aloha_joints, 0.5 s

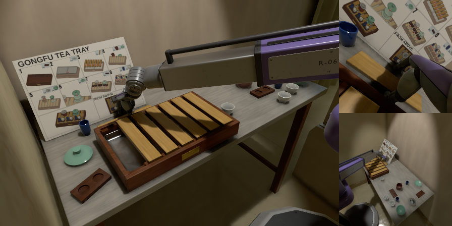R joints -31 76 245 -28 -48 49, 764 368 20, -1 0 -100, 100 -8 0, 68, tips 15 6 122, 24 89 123, 7 89 123, -9 31 79, -18 32 70. Torso joints 683. Base. Camera 55 735 575, 62 -53 -58, -66 -75 -3
[-0.540, 1.319, 0.245, -0.487, -0.835, 0.860, 0.73, 0.015, 0.006, 0.122, 0.024, 0.089, 0.123, 0.007, 0.089, 0.123, -0.009, 0.031, 0.079, -0.018, 0.032, 0.070, 0.683, 0.000, 0.000, 0.000]

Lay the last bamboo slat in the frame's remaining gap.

[-0.540, 1.316, 0.246, -0.490, -0.832, 0.863, 0.53, 0.015, 0.016, 0.122, 0.023, 0.078, 0.123, 0.007, 0.079, 0.123, -0.009, 0.031, 0.078, -0.018, 0.033, 0.070, 0.683, 0.000, 0.000, 0.000]
